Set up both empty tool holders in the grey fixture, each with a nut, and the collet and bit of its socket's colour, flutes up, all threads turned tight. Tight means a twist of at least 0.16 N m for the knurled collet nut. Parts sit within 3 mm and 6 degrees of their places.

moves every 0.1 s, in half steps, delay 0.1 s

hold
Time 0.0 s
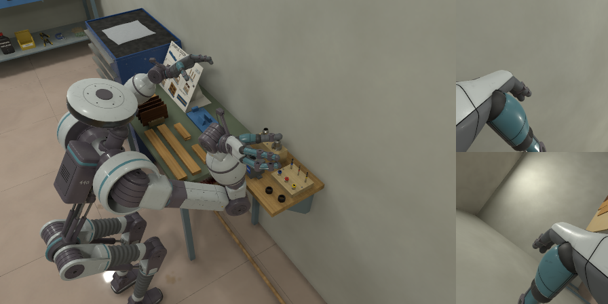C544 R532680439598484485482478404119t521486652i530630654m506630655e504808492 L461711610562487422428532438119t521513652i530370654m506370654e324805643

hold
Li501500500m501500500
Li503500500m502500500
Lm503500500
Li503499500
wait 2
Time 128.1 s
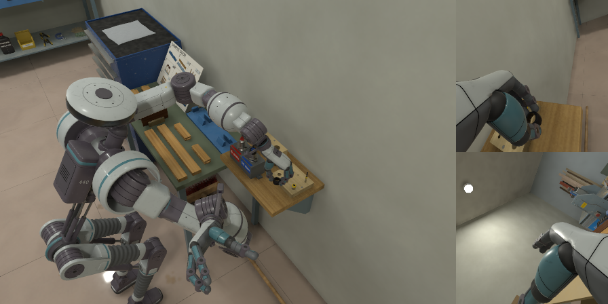C544 R497692350563484424423478440119t521486652i530630654m506630654e503815445 L548780500501600500404501529024t522465653i534421655m508420655e446728594

L468448551502464502500
L468450553502464500500e471446527
L466452553500462500500e471446523
L466452553500462502500e471454523
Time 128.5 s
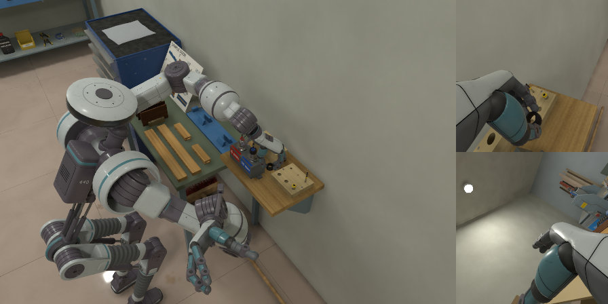C544 R497692350563484424423478440119t521486652i530630654m506630654e503815445 L541769511501600500400501501024t522465653i534421655m508420655e440717601

L466454553502464502500e474456517
L466454555502464502500e472452515
L464456556502462502500
L464456556502462502500
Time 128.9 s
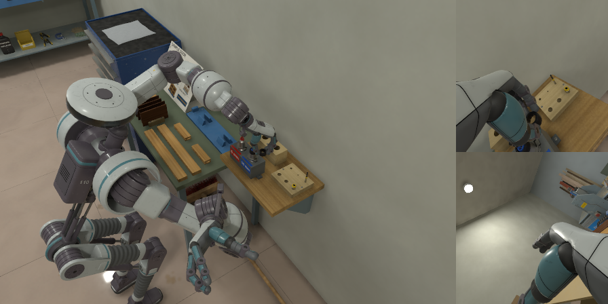C544 R497692350563484424423478440119t521486652i530630654m506630654e503815444 L532758524501600500405501470024t522465653i534421655m508420655e434707606

L464458556502462502500
L463464558500464502500e472466515
L463466560500464502500e470464515
L461470562502462502500e470468515
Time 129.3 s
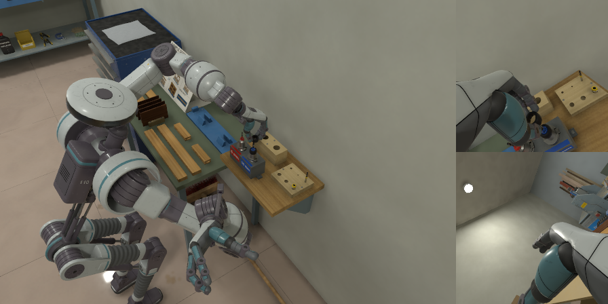C544 R497692350563484424423478440119t521486652i530630654m506630654e503815444 L525750535502600500415501447024t522465653i534421655m508420655e427700610

L459478562502462502500e472476517
L459494562502464504500e474484519
L461510560502464504500e478492520
L473532545502466502500e493506511
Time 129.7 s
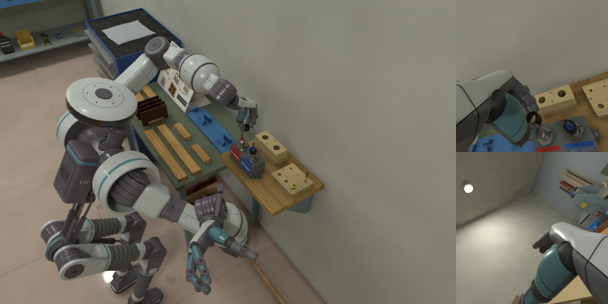C544 R497692350563484424423478440119t521486652i530630654m506630654e503815445 L515746550501600500435501424024t522465653i534421655m508420655e420694614

L485548525500472502500e506516505
L495556508500484504500e514520498
L500552502502494502500
L500552500
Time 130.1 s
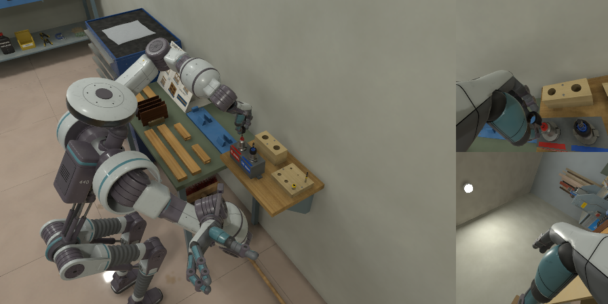C544 R497692350563484424423478440119t521486652i530630654m506630654e503815444 L512755554501600500449500414024t522465653i534421655m508420655e420697616

L500546500
L500528500
L500510500
hold
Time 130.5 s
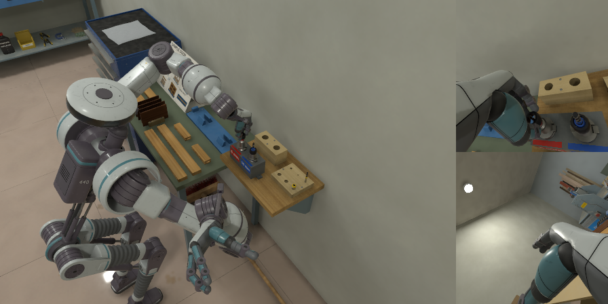C544 R497692350563484424423478440119t521486652i530630654m506630654e503815444 L512763555501600500450501414024t522465653i534421655m508420655e422702617

hold
L500502500
L500508498
L500510498500498500500
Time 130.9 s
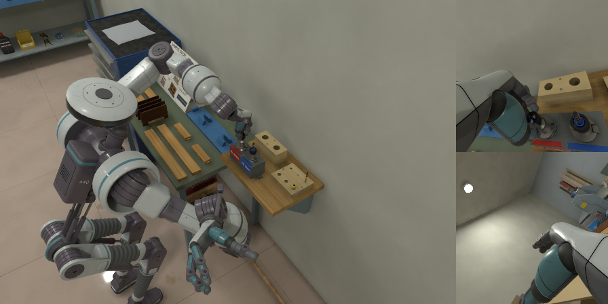C544 R497692350563484424423478440119t521486652i530630654m506630654e503815444 L512764554501600500450501414024t522465653i534421655m508420655e422702617

L500510498
L500508498
L500508500
L500510500
